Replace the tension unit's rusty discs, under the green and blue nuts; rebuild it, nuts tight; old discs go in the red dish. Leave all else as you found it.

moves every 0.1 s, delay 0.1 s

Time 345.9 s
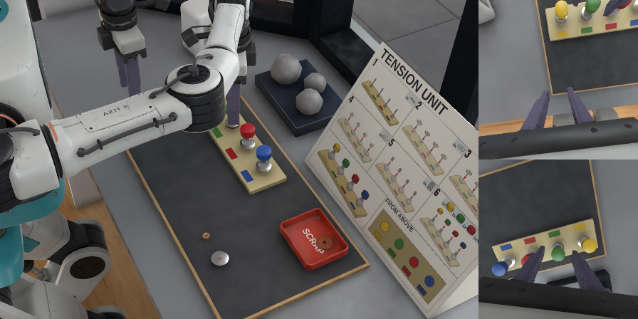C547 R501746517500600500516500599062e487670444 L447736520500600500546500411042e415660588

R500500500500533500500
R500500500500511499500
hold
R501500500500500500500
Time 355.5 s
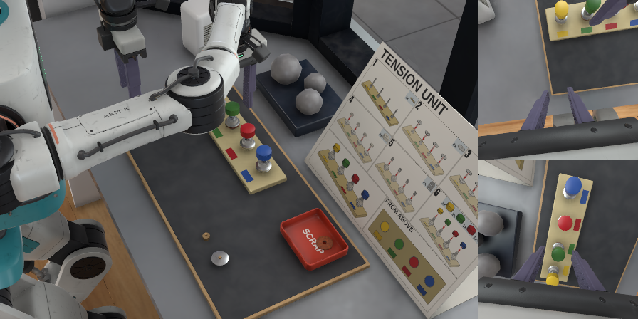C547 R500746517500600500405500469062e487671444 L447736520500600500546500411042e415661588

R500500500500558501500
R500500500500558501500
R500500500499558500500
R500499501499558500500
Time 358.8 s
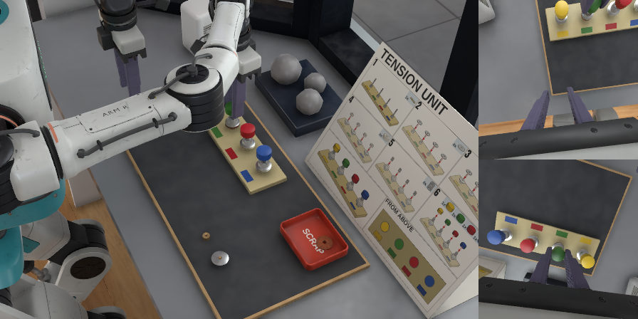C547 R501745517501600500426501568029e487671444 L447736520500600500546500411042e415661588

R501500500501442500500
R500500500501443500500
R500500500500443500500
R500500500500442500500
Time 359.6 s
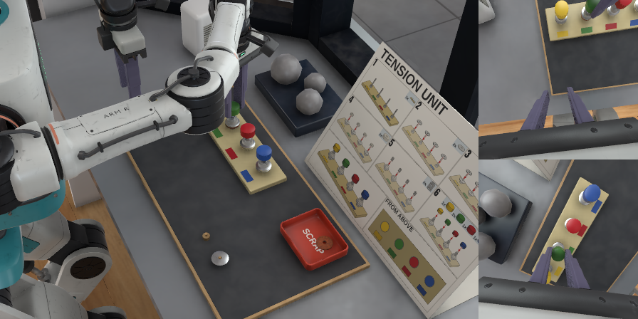C547 R501745517500600500449500414029e487672444 L447736520500600500546500411042e415661588

R500500500501442499500
R500499500501442499500
R500499500500442500500
R500498500500442500500
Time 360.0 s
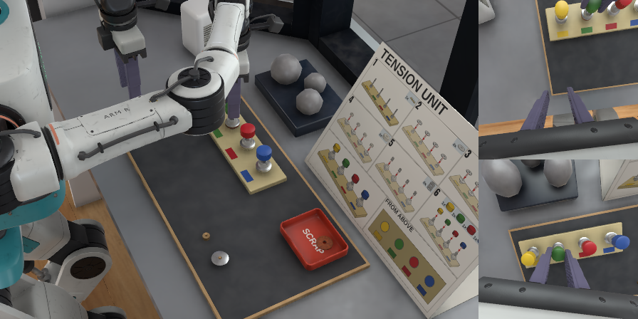C547 R501745517500600500535500406029e487672444 L447736520500600500546500411042e415661588

R500498500501442500500
R500498500501446500500
R500498500500467500500
R500499500500489499500
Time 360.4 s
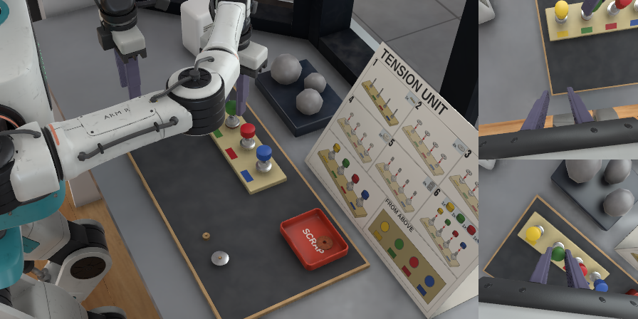C547 R501744517500600500592500462029e487671444 L447736520500600500546500411042e415661588

hold
R500500500500500500500
hold
hold
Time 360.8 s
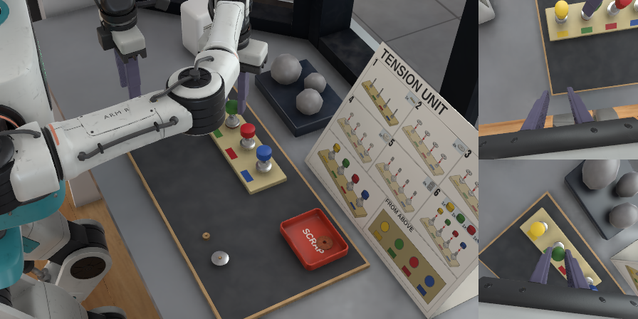C547 R501744517500600500594500466029e487671444 L447736520500600500546500411042e415661588

R500494500
R500487499500501500500
R499487491500506500500
R498491481500511500500 L502500500
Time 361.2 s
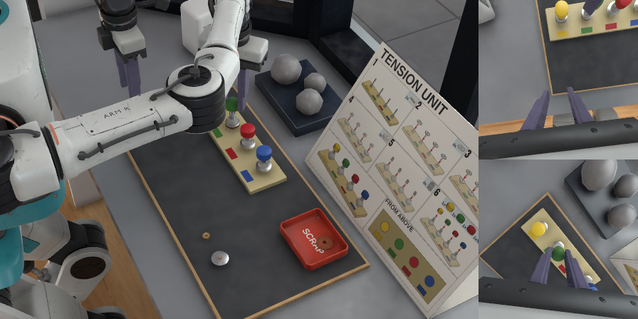C547 R501741517501600500593500464029e488669442 L447736520500600500546500411042e415661588

R498496468500513500500 L510501499
R497498457499514501500 L520502499
R496500452499514501500e515495452 L532503498
R496500451499513501500e512495451 L542503498
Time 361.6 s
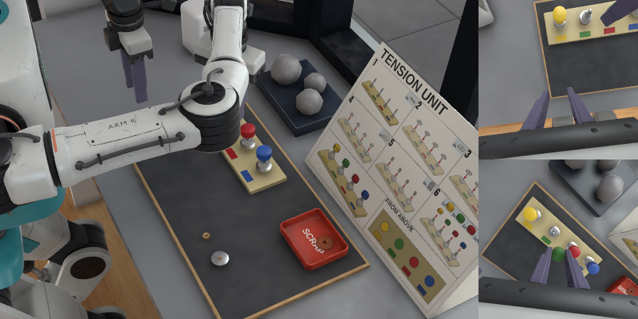C547 R499739501501600501584499446029e495667423 L454736520500600500546500411042e420661585

R495500451499513501500e507496453 L547504498
R495502452499514501500e505498454 L548505498
R496506456499514501500e501501458 L549504498
R497512463499513501500 L550504497
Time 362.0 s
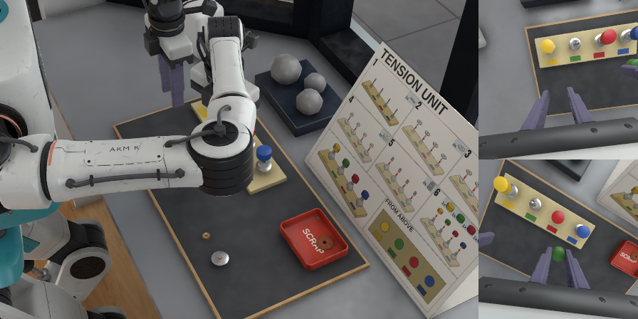C547 R497739480501600501571500429029e497666403 L475737519499600500546500411042e431662577

R498528476499513501500 L547505498
R500537490500514500500 L546503498e522499477
R500539496499514500500 L536504498e517500481
R500531500500512500500 L525502499
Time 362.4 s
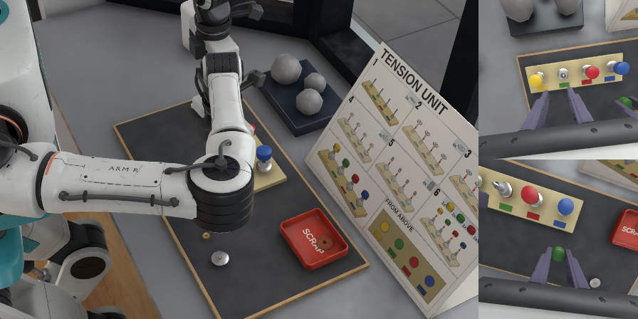C547 R496752471500600500554500416029e497672398 L495740518499600500546500411042e441664567

R500520501500507500500 L513501500
R500510500500502500513
hold
L500500500
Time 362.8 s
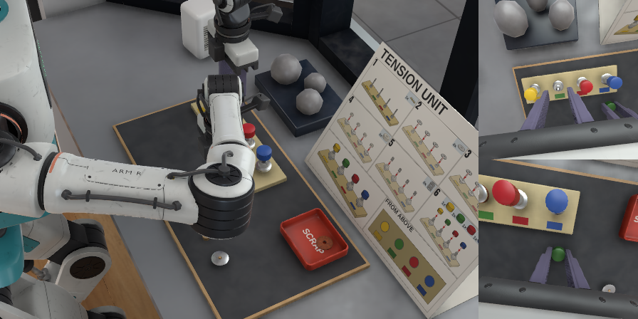C547 R496760471500600500546500411032e497675399 L500740518500600500546500411042e442664566

hold
R500500500
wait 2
L500511500
L500522500
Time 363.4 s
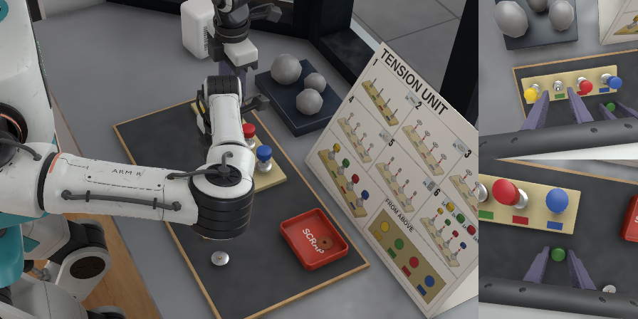C547 R496760471500600500547500412042e497675399 L500741518500600500546500411042e442665566

L500529501
L500529501
L500520500
L500510500
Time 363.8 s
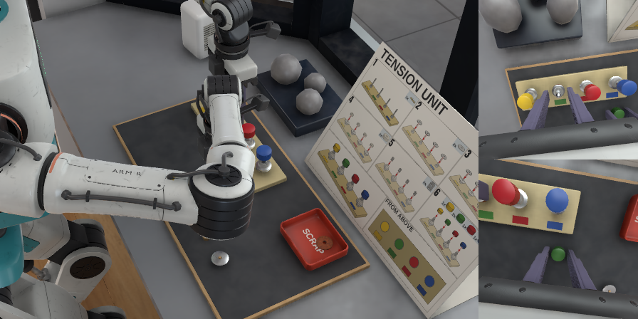C547 R496760471500600500547500412042e497675399 L500753518500600500546500411042e443671565

hold
hold
L500500500500500500486
hold
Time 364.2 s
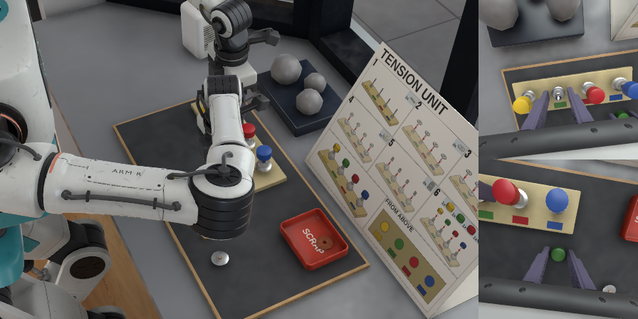C547 R496760471500600500547500412042e497675399 L500754518500600500546500411042e443671565

hold
hold
hold
hold
L500492500
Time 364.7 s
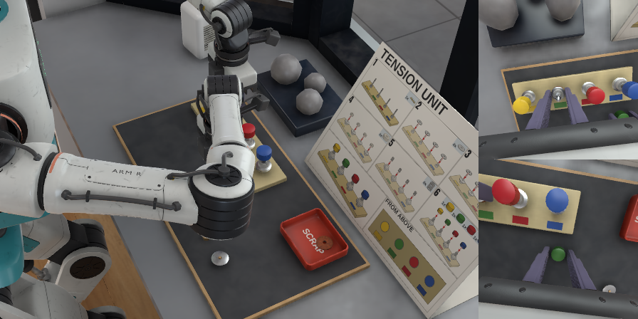C547 R496760471500600500547500412042e497675399 L500754518500600500546500411031e443671565

L500484500
L500479500
R500499500 L500478500
R500493500 L501478500
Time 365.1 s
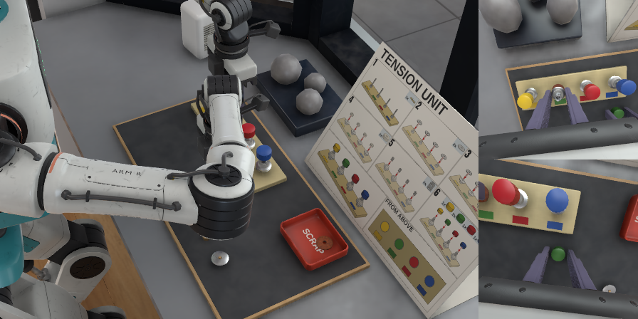C547 R496760471500600500547500412042e497675399 L500747518500600500546500411031e442667566

R500484500 L499479500
R500475500 L493481500
R500469500 L485485501
R500470500 L471491502
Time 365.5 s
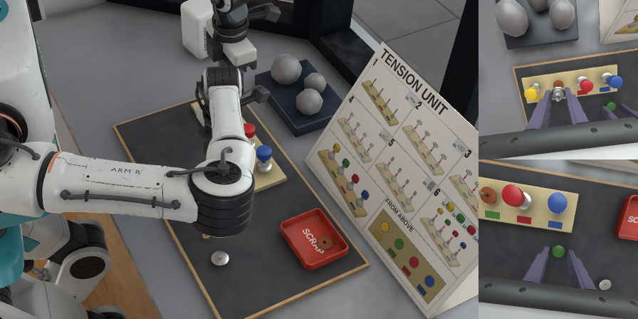C547 R496752471500600500547500412042e497670397 L498738518501600500546500411031e440663568

R500474501 L458497502
R501480508 L452499502
R502486518500500500500 L449499503e475495522
R503493534 L448499503e474495521
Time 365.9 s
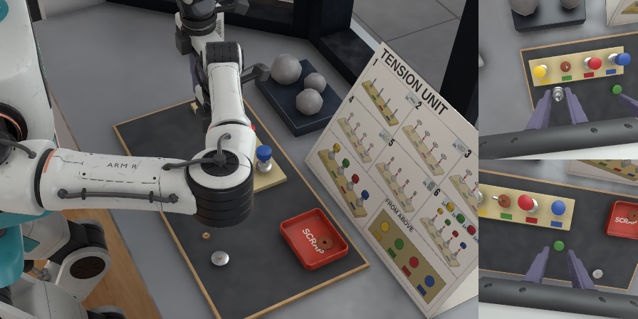C547 R496741474500600500547500412042e497666401 L479737519501600500546500411031e430661578

R504498547 L449499502e475497518
R504501553 L450499503
R504501554 L452499502
R505501555 L463498501
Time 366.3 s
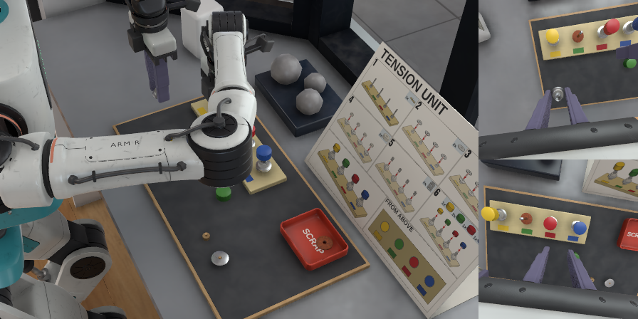C547 R498740494500600499547500412042e495667423 L457736520501600500546500411031e418661586

R505501553 L475499501
R504501542 L487500501
R503501530
R503501516
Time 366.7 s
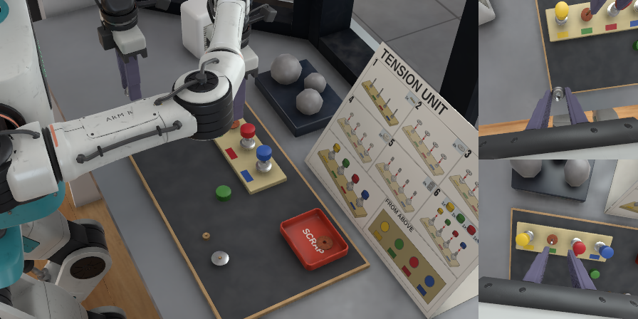C547 R500740515500600499547499412042e487669443 L447736521500600500546500411031e415661588

hold
hold
hold
hold
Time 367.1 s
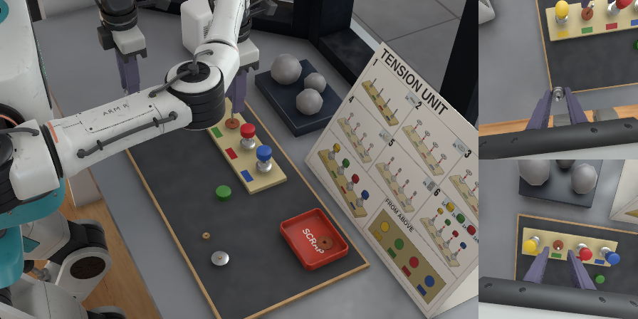C547 R501740517500600500547500412042e487669444 L447736521500600500546500411031e415661588

R500506500
R500514500
R500521500
R500524500
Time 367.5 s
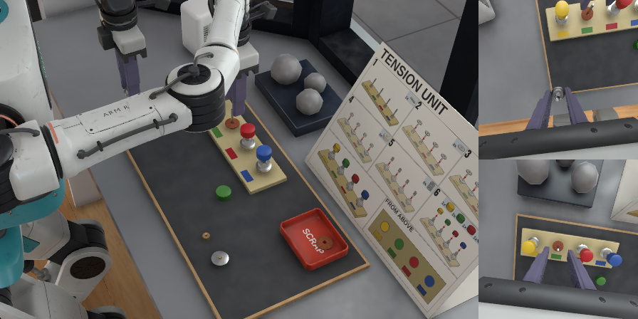C547 R501744517501600500547500412042e487672444 L447736521500600500546500411031e415661588

R500524500
R501521500
R500515500
R500508500
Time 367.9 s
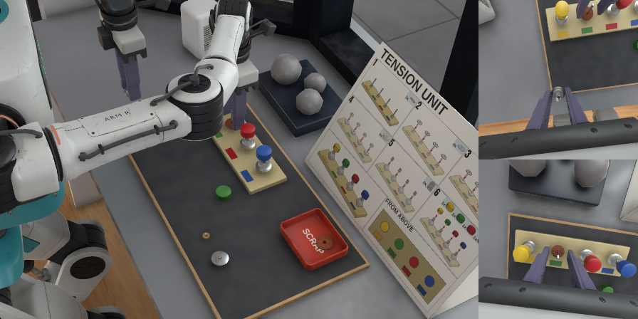C547 R501754517500600500547500412042e486676445 L447736521500600500546500411031e415661588

hold
hold
R500500500500500500486
hold
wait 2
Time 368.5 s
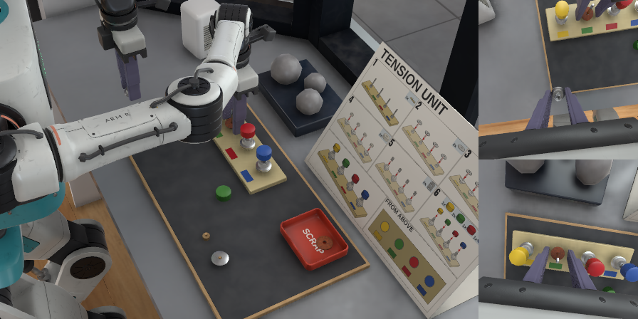C547 R501756517500600500547500412042e486677445 L447736521500600500546500411031e415661588

hold
hold
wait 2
R500494500
R500486500
